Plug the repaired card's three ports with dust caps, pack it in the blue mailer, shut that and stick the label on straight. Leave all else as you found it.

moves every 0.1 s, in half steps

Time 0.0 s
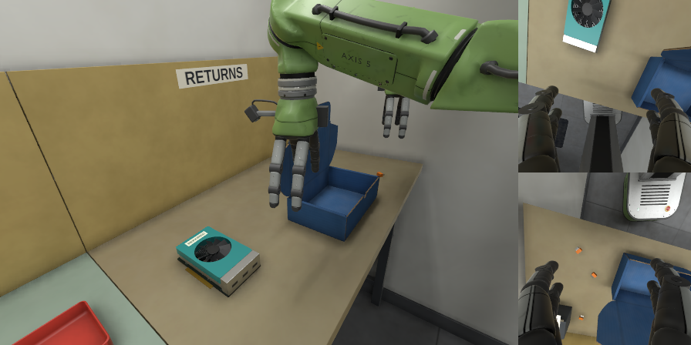C524 R596548431500600500461500408126t518426647i518574647m482574647r482426647e631500363 L514548352500600500539500592126t518574647i518426647m482426647r482574647e566501296

R500498497 L501498496
R494502492t500506500i500494500m500494500r500506500 L499500486
R481508482t500512500i500489500m500489500r500511500 L495504469
R462516468500498500500i500489500m500489500r500511500 L487508444
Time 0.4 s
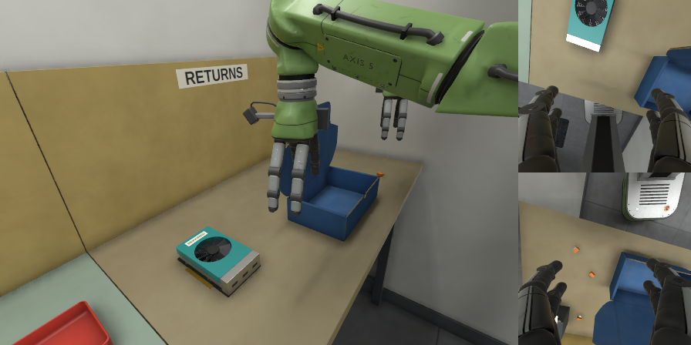C524 R593549428500600500461500408115t518435647i518566647m482566647r482434647e631500363 L513549348500600500539500592126t518574647i518426647m482426647r482574647e566502294

R444524455500496500500t500509499i500489499m500489499r500511499 L480514418
R431530442502488501500t500506500i500489500m500489500r500511500 L479518398
R426536432502476501500t500506500i500489500m500489500r500511500 L477520388
R429538426500464500500t500506500i500488500m500488500r500512500 L474518386
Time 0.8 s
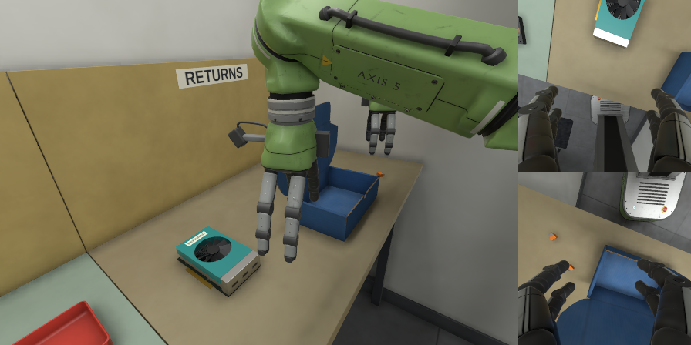C524 R579556416501600500473500404094t518443647i518553647m482553647r482447647e630504360 L509553327500600501539499592126t518574647i518426647m482426647r482574647e569506283

R431540423499454502500t500507500i500489500m500489500r500511500 L474518386
R442538420500448503500t500507500i500489500m500489500r500511500 L474520386
R456534413500448503500t500508500i500488500m500488500r500512500 L474520386
R478526405499448502500t500508500i500488500m500488500r500512500 L475518387499498502500
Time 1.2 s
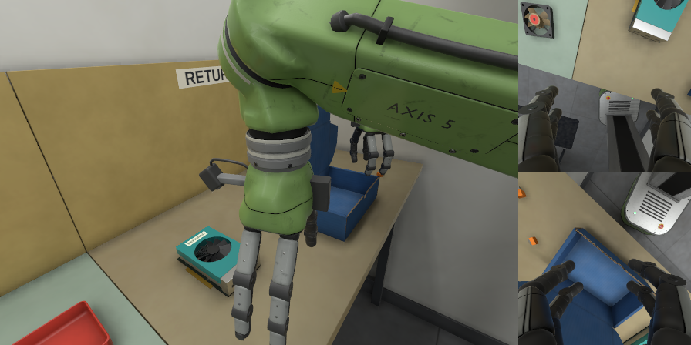C524 R568564399501600501509500400071t518452647i518540647m482540647r482460647e630507356 L503557303500600501539499592126t518574647i518426647m482426647r482574647e572508273

R497518398499446502500t500509500i500488500m500488500r500512500 L476518386
R513512395499450502500t500509500i500488500m500488500r500512500 L476520386
R522510393499458502500t500510500i500489500m500489500r500512500 L475520387
R535510403499470502500t500512500i500494500m500494500r500506500e564492481 L475520387
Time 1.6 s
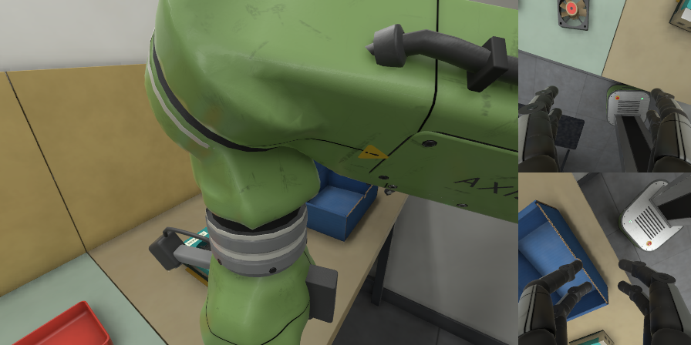C524 R570567377500600501541501409047t518463647i518526647m482526647r482474647e641508350 L497561279500600501538499592126t518574647i518426647m482426647r482574647e573509266

R548508415499482502500t500512500i500495500m500495500r500505500e570494483 L472518387
R564506436498490499500t500512500e575508485 L472518387e489500485
R579506457498496499500t500512496i500479493m500479493r500520493 L475520387
R573504475t500502500i500499500m500499500r500501500 L477516391
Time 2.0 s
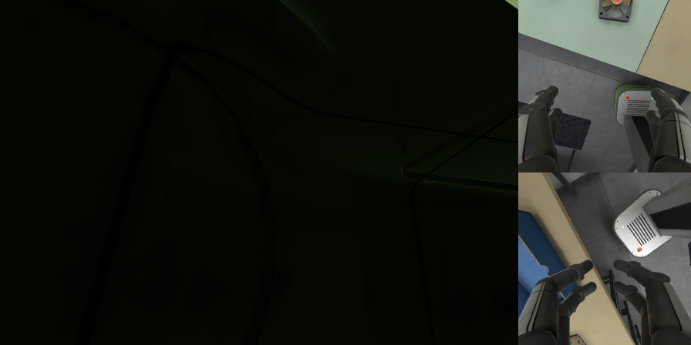C524 R584568365500600501547501412021t518478645i518516645m482516645r482484644e657508347 L492566255500600501538499592126t518574647i518426647m482426647r482574647e569509260

R557502485t500501500 L477516397
R533502492t500498502 L480514415497498500500
R515502497r500495501 L485510440
R503500500 L492506467
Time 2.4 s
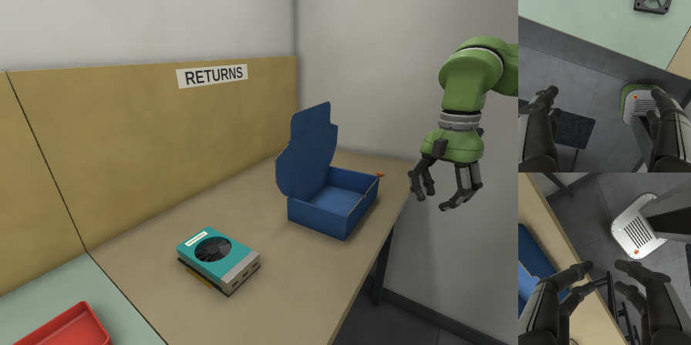C524 R590569363500600500547500412029t518477647i518522647m482522647r482478647e665506345 L488568239500600501537499593126t518574647i518426647m482426647r482574647e564508254

hold
hold
L504496501
hold
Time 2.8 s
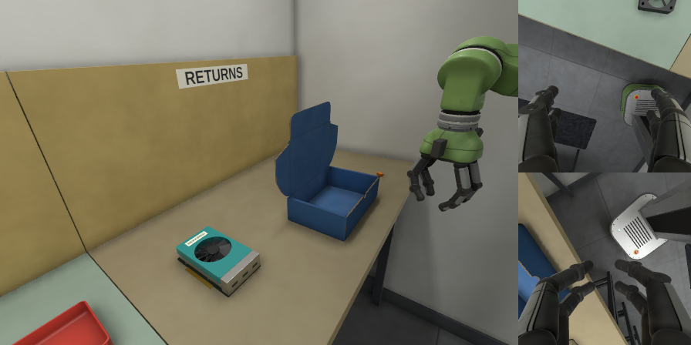C524 R590569363500600500547500412029t518477647i518522647m482522647r482477647e665506345 L488568238500600500537500593126t518574647i518426647m482426647r482574647e563508254

hold
L502498501
R504500501
L503498503
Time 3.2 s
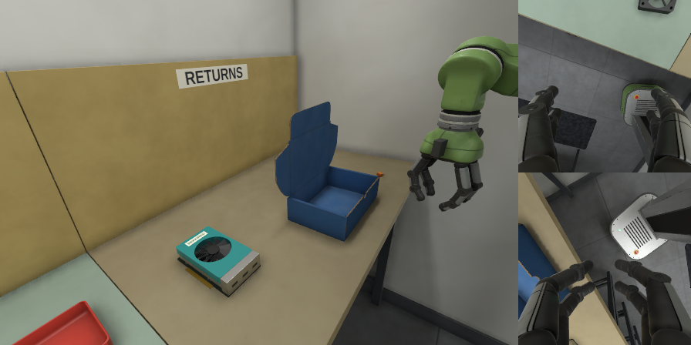C524 R590569363500600500547500412029t518477647i518522647m482522647r482477647e665506345 L488568238500600500537500593126t518574647i518426647m482426647r482574647e563508254

hold
hold
hold
B502498498
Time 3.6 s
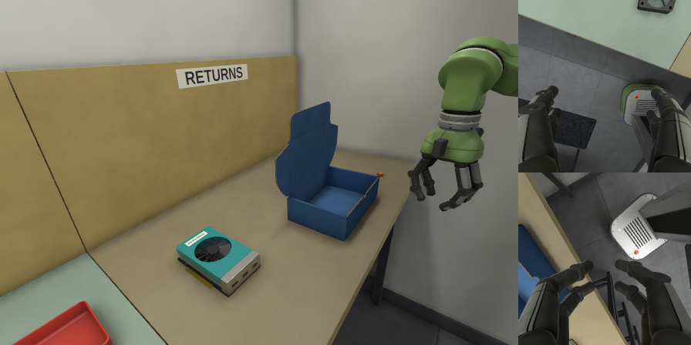C524 R590569364500600500547500412029t518477647i518522647m482522647r482477647e665506344 L488568238500600500537500593126t518574647i518426647m482426647r482574647e563508254

B507491494
L502498501 B515482488
B522472483
B528464477
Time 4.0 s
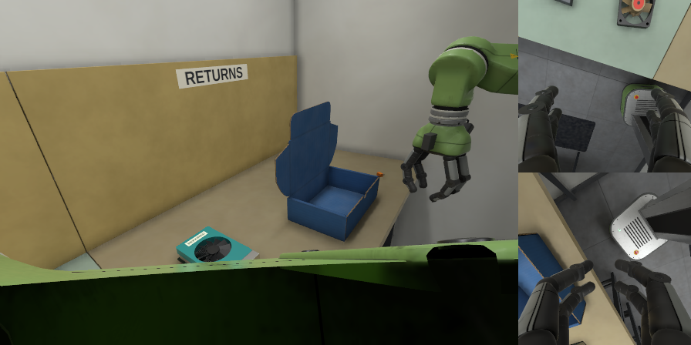C524 R590568374500600501544501410029t518477647i518522647m482522647r482477647e664506351 L483568253500600501541500591126t518574647i518426647m482426647r482574647e560508264

B534457472
B538452469
B540448467
B541446466
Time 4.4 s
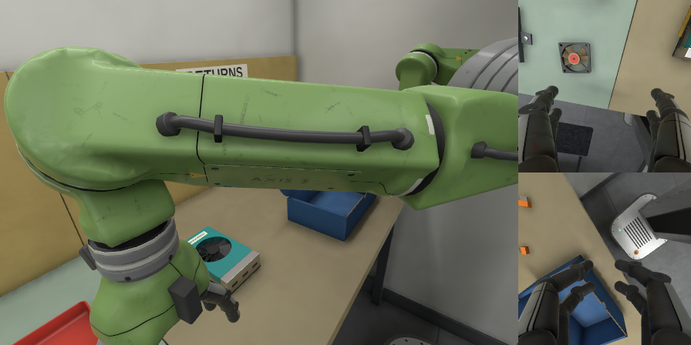C524 R591569405500600500535500406029t518477647i518522647m482522647r482477647e663506373 L473569294500600500549500587126t518574647i518426647m482426647r482574647e551508295

B541446465
B540448466
B538451468
B535456472
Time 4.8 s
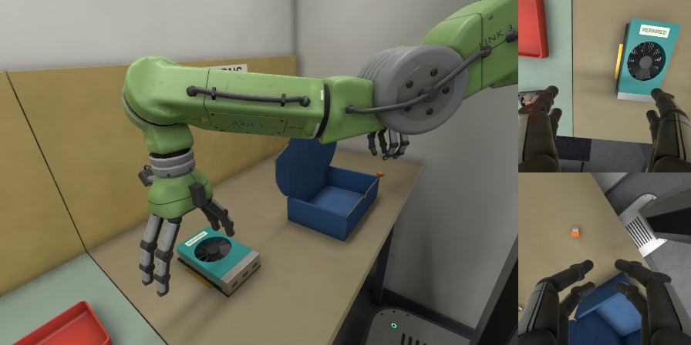C524 R595569436500600500526500403029t518477647i518522647m482522647r482477647e663506397 L467568337500600500557500582126t518574647i518426647m482426647r482574647e545508331

B529463476
B523471481
R502496492 B517479486
B510488492
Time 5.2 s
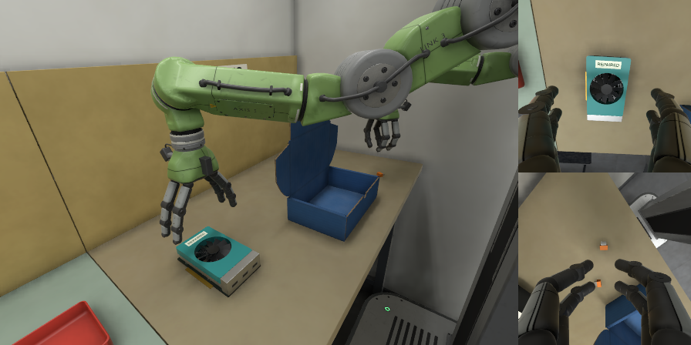C524 R599569452500600500521500402029t518477647i518522647m482522647r482477647e665506411 L466568360500600499562501579126t518574647i518426647m482426647r482574647e543508352

hold
hold
hold
hold
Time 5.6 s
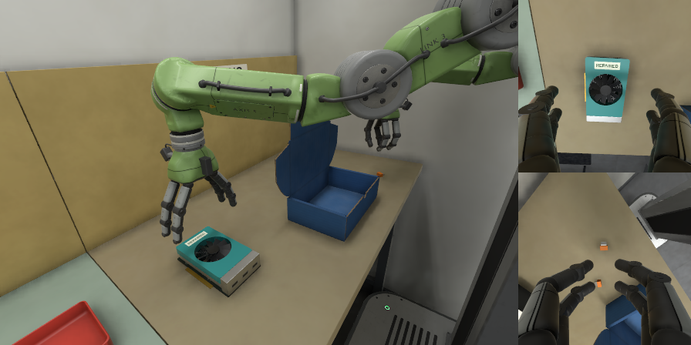C524 R599568451500600500521500402029t518477647i518522647m482522647r482477647e665506412 L466568359500600500562500579126t518574647i518426647m482426647r482574647e543508354

hold
hold
hold
hold
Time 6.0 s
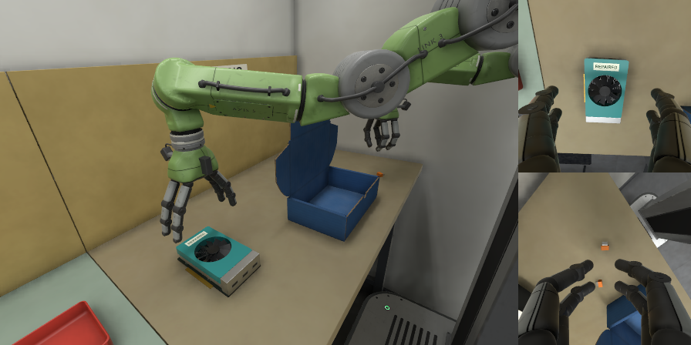C524 R599569452500600500521500402029t518477647i518522647m482522647r482477647e665506413 L466568360500600500562500579126t518574647i518426647m482426647r482574647e542508354

hold
hold
E506500
E526502
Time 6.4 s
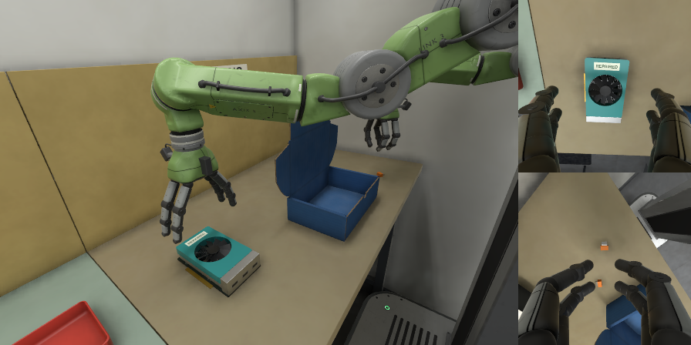C524 R599568451500600500521500402029t518477647i518522647m482522647r482477647e665506413 L466568360500600500562500579126t518574647i518426647m482426647r482574647e542508354

E558504
E592507
E621508
E639510
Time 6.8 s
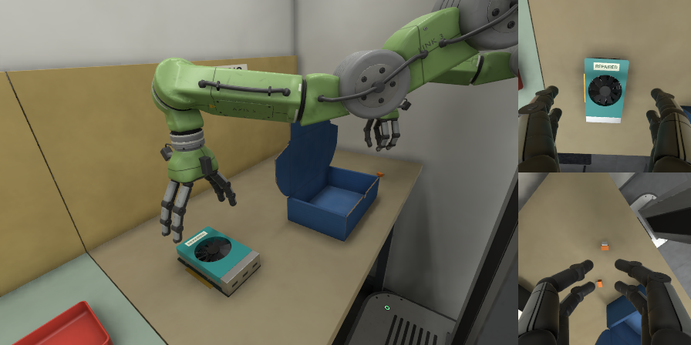C524 R599569452500600500521500402029t518477647i518522647m482522647r482477647e665506413 L466568360500600500562500579126t518574647i518426647m482426647r482574647e542508354

E643510
E632509
E607507
E572505
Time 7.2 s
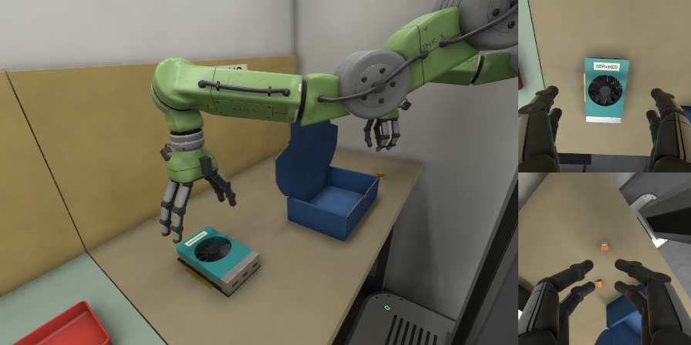C524 R599568452500600500521500402029t518477647i518522647m482522647r482477647e665506413 L466568360500600500562500579126t518574647i518426647m482426647r482574647e542508354

hold
hold
hold
hold
hold
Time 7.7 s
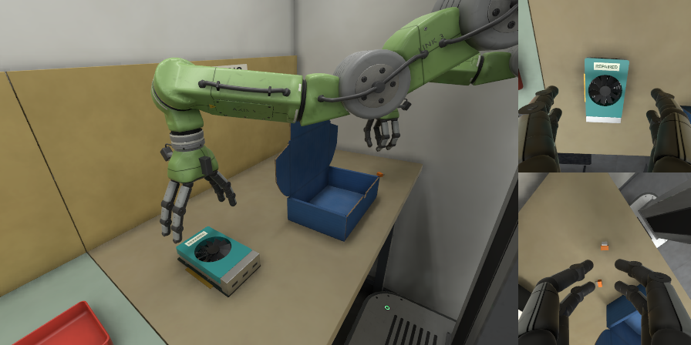C524 R599568452500600500521500402029t518477647i518522647m482522647r482477647e665506413 L466568360500600500562500579126t518574647i518426647m482426647r482574647e542508354

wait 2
R502502500 L502502502
R502506500 L500506502
R502508502e500514500 L500506502500502500500e498500500
R502508502e500516500 L500506502e498498500
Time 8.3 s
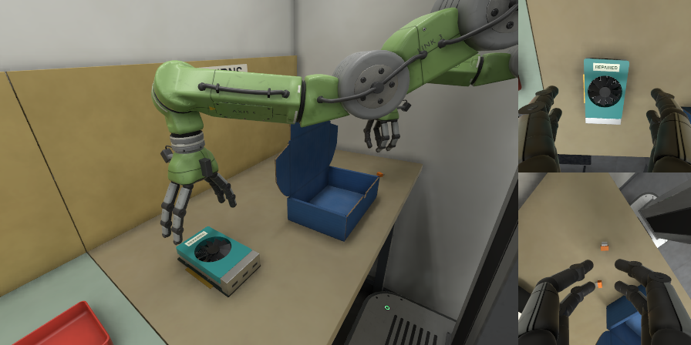C524 R599570452500600500521500402029t518477647i518522647m482522647r482477647e665507413 L465569360500600500562500578126t518574647i518426647m482426647r482574647e542508354

Re500506500 Le500502500
hold
hold
R502514498 L500512502t500497500i500503500m500503500r500497500
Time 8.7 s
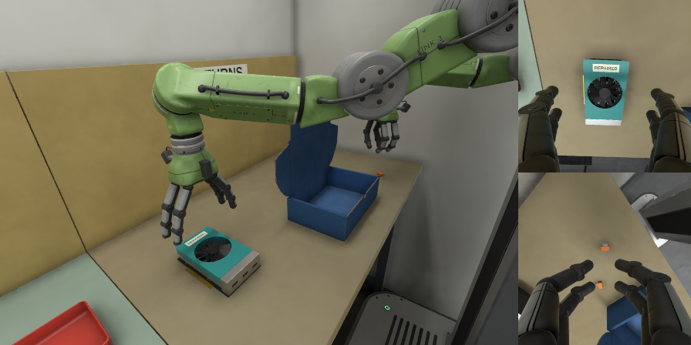C524 R599570452500600500521500402029t518477647i518522647m482522647r482477647e665508413 L465570360500600500562500578126t518574647i518426647m482426647r482574647e542508354

R502530498 L500528502t500492500i500508500m500508500r500492500
R500546498 L500550502500502502500t500488500i500512500m500512500r500488500
R498554498 L500566502t500493501i500507502m500507502r500493502
R499550496 L500572502500502500500t500478503i500533503m500533503r500467503
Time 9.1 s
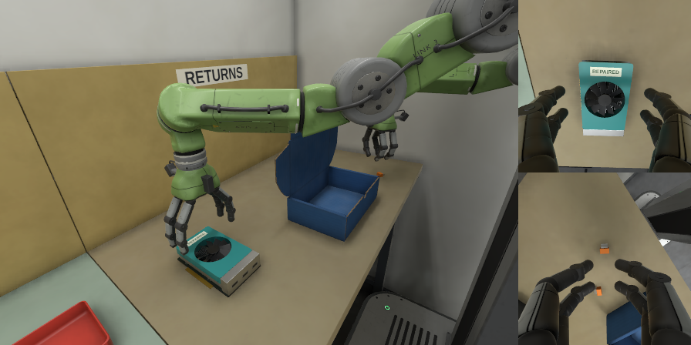C524 R598579451501600500521500402029t518477647i518522647m482522647r482477647e665510413 L465580361500600500563500578111t518563647i518436647m482436647r482564647e542511354

R502536498 L502566502t500502500i500502500m500502500r500498500
R502520498 L502548502t500499499i500504498m500504498r500496498
L506538501t500507498m500499497r500500497
L504526499t500498500i500505500m500506500r500493500
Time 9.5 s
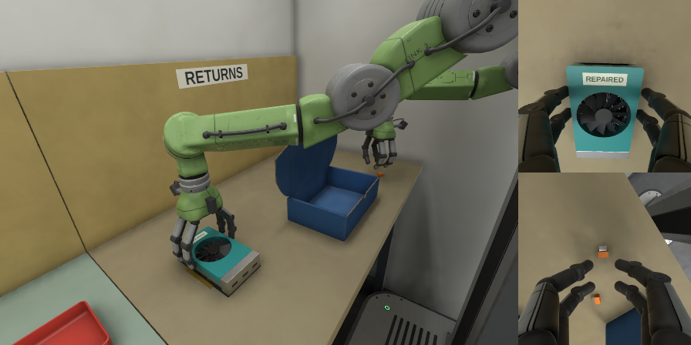C524 R598584451500600500521500402029t518477647i518522647m482522647r482477647e665512414 L465591361501600500563500577100t518560647i518444647m482444647r482555647e540513354

Lt500497501i500508501m500508501r500493501
R502498502 Lt500489500i500516500m500515500r500486500
Lt500489500i500516500m500516500r500484500
Lt500490499i500517499m500517499r500482499
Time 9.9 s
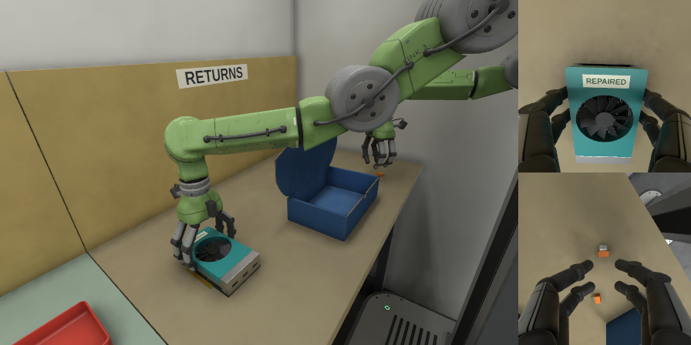C524 R598584451500600500521500402029t518477647i518522647m482522647r482477647e665512413 L465592361500600500563500577091t518555648i518447647m482447647r482554647e540513354

Lt500491500i500518499m500518499r500480500
L502498500t500490500i500519499m500519499r500478499
Lt500488500i500520499m500520499r500477499
Lt500487500i500521499m500522499r500475499
Lt500486500i500523499m500523499r500474499
Lt500485501i500525499m500525499r500472499
Lt500484500i500526498m500526498r500471498
L502496500t500483500i500528498m500528498r500469498
